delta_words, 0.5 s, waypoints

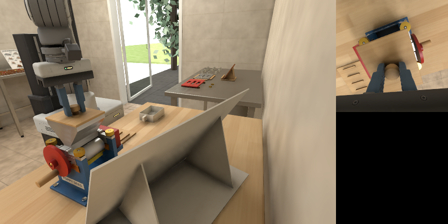R -244 167 420, 0 100 0, -65 0 -76, 24. Base. Camera 1245, -1 39 92, 100 2 0

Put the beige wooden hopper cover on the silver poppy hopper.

R down 2 tipaway 0 open 12 B500500500
